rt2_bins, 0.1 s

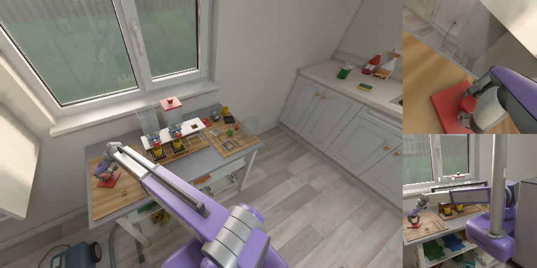R 726 294 35, 1 0 -100, 23 97 0, 23, tips 15 23 122, 24 63 123, 6 61 124, -9 32 78, -18 32 70. Base. Camera 23 125 874, 58 -41 -71, -58 -82 0

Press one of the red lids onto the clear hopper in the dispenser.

0 128 128 128 128 128 128 238 128 131 127 128 127 128 128 127 127 128 128 126 129 127 126 128 128 128
